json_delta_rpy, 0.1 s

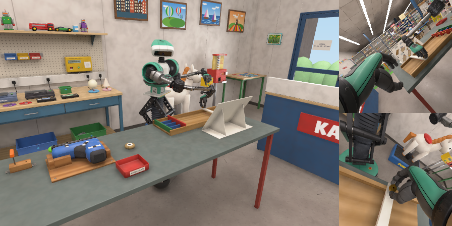R 460 35 75, 1 -1 -100, -80 60 -1, 19, tips 15 26 124, 24 59 125, 6 60 125, -10 40 65, -21 39 59. L 399 363 244, 32 -47 -82, -47 67 -57, 50, tips 15 -14 124, 24 -79 125, 6 -79 125, -10 -40 66, -21 -39 59. Base. Camera 999 -1927 697, -39 86 -33, 91 42 2

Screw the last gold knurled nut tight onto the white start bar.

{"right": {"rotation": {"roll": 0.0, "pitch": 0.0, "yaw": -4.5}, "grip": 0.02, "ring": {"ring_x": 0.0, "ring_y": 0.0, "ring_z": -1.3}, "little": {"little_x": 0.4, "little_y": 0.0, "little_z": -1.4}}}
